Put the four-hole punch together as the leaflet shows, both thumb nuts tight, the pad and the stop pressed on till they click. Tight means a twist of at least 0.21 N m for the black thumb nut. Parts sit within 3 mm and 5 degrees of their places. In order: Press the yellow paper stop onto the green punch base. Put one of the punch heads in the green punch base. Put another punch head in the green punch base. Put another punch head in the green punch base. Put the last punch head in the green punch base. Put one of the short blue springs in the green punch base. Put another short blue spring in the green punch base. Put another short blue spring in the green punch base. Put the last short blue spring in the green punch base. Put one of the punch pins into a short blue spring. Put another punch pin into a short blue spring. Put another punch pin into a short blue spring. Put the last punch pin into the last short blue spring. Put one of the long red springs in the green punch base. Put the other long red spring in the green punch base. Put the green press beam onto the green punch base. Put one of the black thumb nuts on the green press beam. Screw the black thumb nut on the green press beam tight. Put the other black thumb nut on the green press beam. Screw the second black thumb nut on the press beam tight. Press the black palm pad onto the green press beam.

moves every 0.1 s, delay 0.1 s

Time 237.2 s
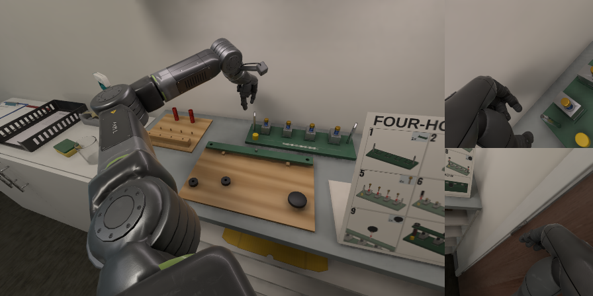C541 R611545185500600500589500546096t515488623i521606624m504606625r487607622l472604602e576547116 L515590414501600502443502418020t515478624i515429626m507457574r490460566l478461559e437555352 E562539

L448499519
L448499519
L448499519
L448499519
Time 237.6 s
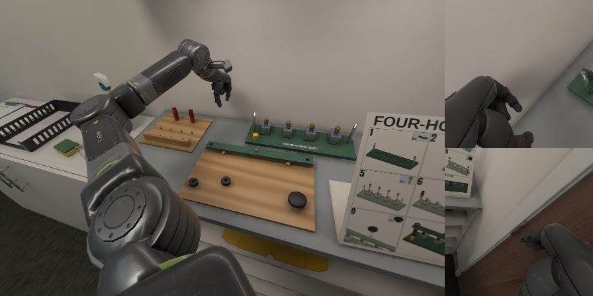C541 R611545185500600500589500546096t515488623i521606624m504606625r487607622l472604602e576547116 L489590424500600501443501418020t515478624i515429626m507457574r490460566l478461559e426559345 E562539

Re500500499 L449500519e493507494
L449501519
L452506518499500500500
L458512515
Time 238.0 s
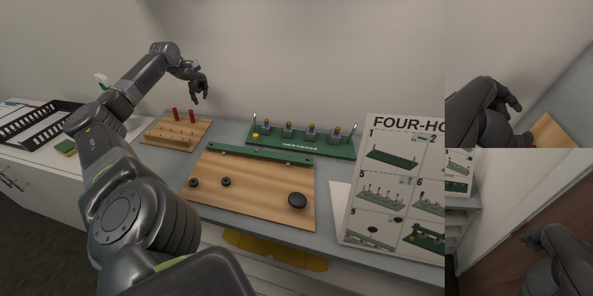C541 R611545186500600500589500546096t515488623i521606624m504606625r487607622l472604602e576547116 L467592432501600500443500418020t515478624i515429626m507457574r490460566l478461559e424561344 E562539

L474517510500500501500
L488518504
L498511501
hold
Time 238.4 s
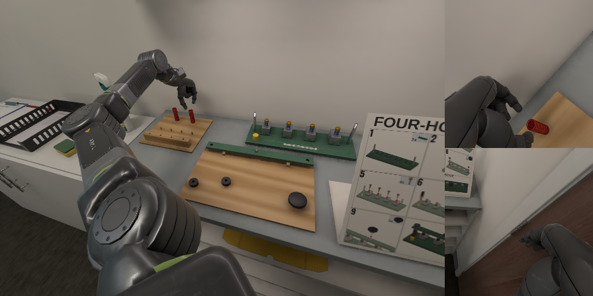C541 R611545186500600500589500546096t515488623i521606624m504606625r487607622l472604602e576547116 L459599435500600499443500418020t515478624i515429626m507457574r490460566l478461559e423562343 E562539

hold
hold
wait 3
L503499499
L504499499
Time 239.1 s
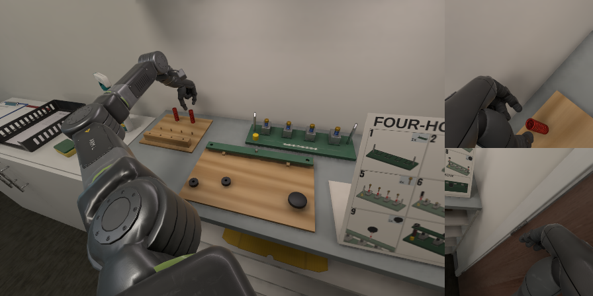C541 R611545186500600500589500546096t515488623i521606624m504606625r487607622l472604602e576547116 L460599435500600500443500418020t515478624i515429626m507457574r490460566l478461559e423562343 E562539

hold
hold
L501500500
L500506500
L500512499
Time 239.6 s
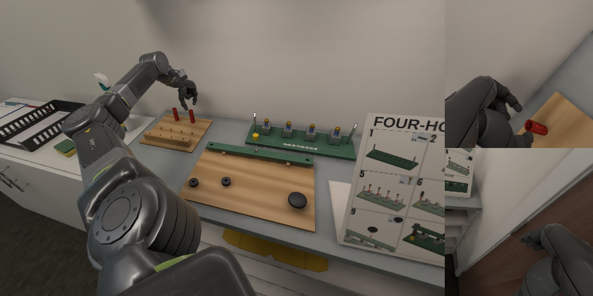C541 R611545186500600500589500546096t515488623i521606624m504606625r487607622l472604602e576547116 L460600435500600500443500418020t515478624i515429626m507457574r490460566l478461559e423562343 E562539

L500513499
L501512499t500498500i500504500
L501508500t500492500i501510500
L502504500t500496500i500505500
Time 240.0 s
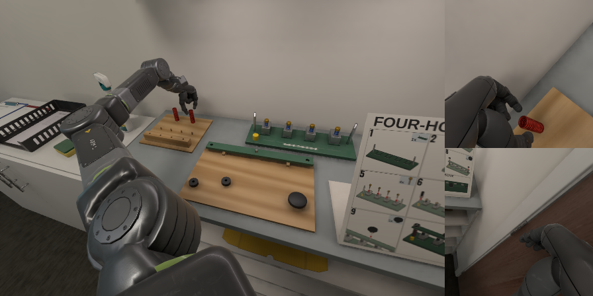C541 R611545186500600500589500546096t515488623i521606624m504606625r487607622l472604602e576547116 L459605435500600500443500418019t515477624i515429626m507457574r490460566l478461559e422562342 E562539

L502501500t500494499i500506498m500500498r500500499l501500499
Lt500499500i500503500m500499500r500501500l501500501
Lt499497500i500504500r500501500
Lr500500501l500500501
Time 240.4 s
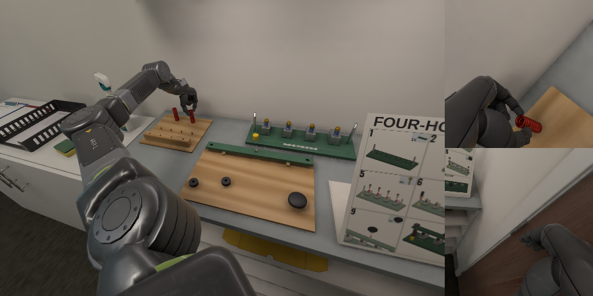C541 R611545186500600500589500546096t515488623i521606624m504606625r487607622l472604602e576547116 L460606435500600500443500418009t515471624i515438625m507456574r490460566l479461559e422562342 E562539

Lt500496500
Lt501498499i501504499r500499499
L501498500t501494498i501508497m500500497r500500497l500500498
L501491500t501493498i502509497l501500497
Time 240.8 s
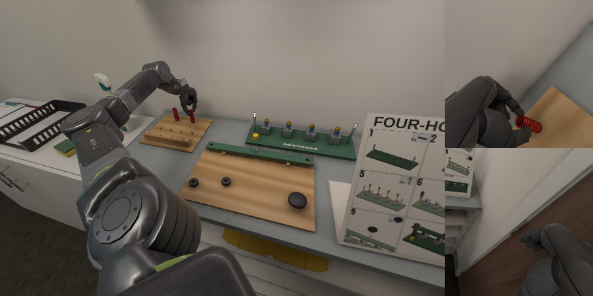C541 R611545186500600500589500546096t515488623i521606624m504606625r487607622l472604602e576547116 L460606435500600500443500418007t515470624i515439626m507456574r490460566l479461560e422562342 E562539

L502482499t500492498i501508498m500500497r500500497
L504470498m500500497r500500497l501499497
L508460497m500500497r500500497e506499504
L520457493t501492498m500500497r500500497l500500498
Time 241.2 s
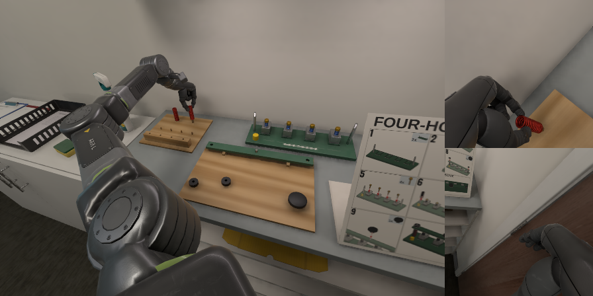C541 R611545185500600500589500546096t515488623i521606624m504606625r487607622l472604602e576547116 L460597434500600500443500418007t515470624i516441625m507456570r490460562l479460556e424561343 E562539

L532460489500501500500m500500497r500500497l500500498
L542471485500502501500
L548481483500503500500m500500497r500499497l500499498
L551488482500503500500
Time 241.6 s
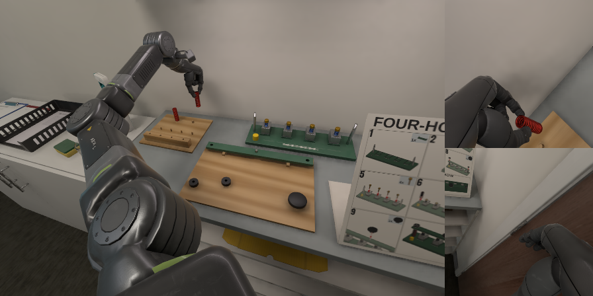C541 R611546186500600500589500546096t515488623i521606624m504606625r487607622l472604602e576548116 L475583429500600500441500419007t515470624i516441625m507456567r490460559l479460554e427559346 E562539

L551493482500503500500m500500497l500499498
L551495482499503500500
L552496481499503500500m500499498r499499499
L552497481500503500500
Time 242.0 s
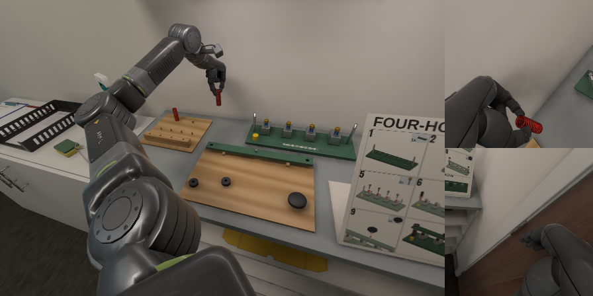C541 R611546186500600500589500546096t515488623i521606624m504606625r487607622l472604602e576548116 L496580421500600500438500422007t515470624i516441625m507455564r490459557l478459552e432557350 E562539

L553496481500503500500
L551496481500503500500r500498499l500499499
L551496481500503499500
L551497482500503499500
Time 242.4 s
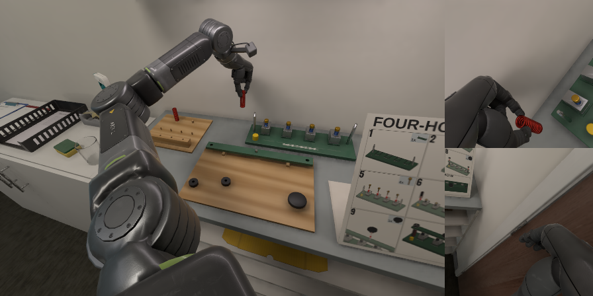C541 R611546186500600500589500546096t515488623i521606624m504606625r487607622l472604602e576547116 L519579413500600500434500425007t515470624i516441625m507455563r490457556l478458551e442553355 E562539

L551496481500503500500
L552496481500503500500e532490511
Re498498500 L550497482500503500500e533488508
L551496481500503500500e536489508
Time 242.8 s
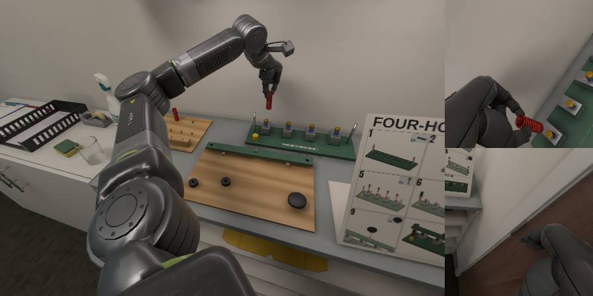C541 R612546186500600500589500546096t515488623i521606624m504606625r487607622l472604602e575548116 L541578405500600500431500428007t515470624i516441625m507455563r490457556l478458551e456550359 E562539

L551496481500503500500e538491507
L551496481500503499500e539491504
L551496481500503499500e541490502
L549496482
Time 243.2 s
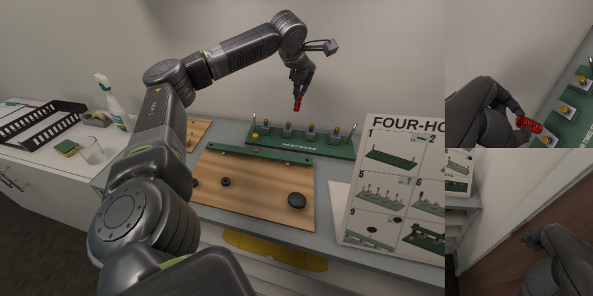C541 R611546186500600500589500546096t515488623i521606624m504606625r487607622l472604602e575547116 L561577398500600499428500431007t515470624i516441625m507455563r490457556l478458551e469546361 E562539

L550496481501503500500
L550496481501503500500
L550497482500503499500
L548498483500502499500
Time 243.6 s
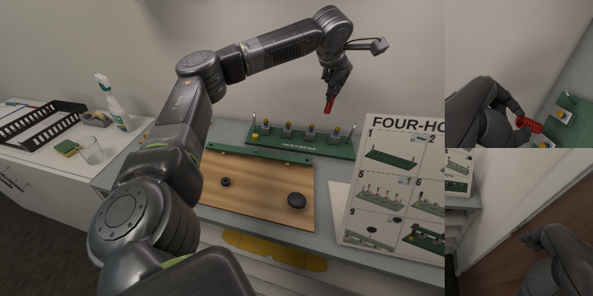C541 R611546186500600500589500546096t515488623i521606624m504606625r487607622l472604602e575547116 L585576388500600500425499434007t515470624i516441625m507455563r490457556l478458551e493542358 E562539

L543501484
L528507489501501499500e526497491
L514512494e512500496
L503508498e504504500
